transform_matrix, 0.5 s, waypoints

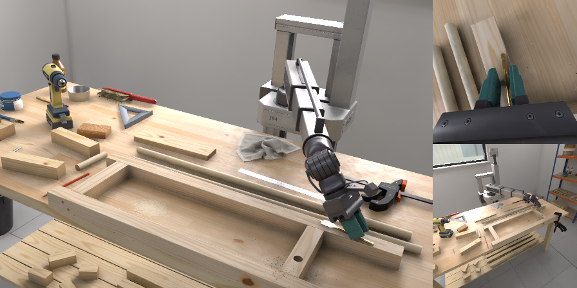R 739 421 65, 12 64 -76, 98 -18 0, 18. Camera 1732 517 740, -80 -41 -44, -48 88 5
matrix: 0.138 0.983 0.120 0.739 0.745 -0.182 0.642 0.421 0.653 0.001 -0.757 0.065; gripper: 0.018

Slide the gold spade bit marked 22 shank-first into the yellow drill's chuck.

matrix: 0.138 0.983 0.121 0.738 0.747 -0.183 0.640 0.419 0.651 0.002 -0.759 0.064; gripper: 0.000
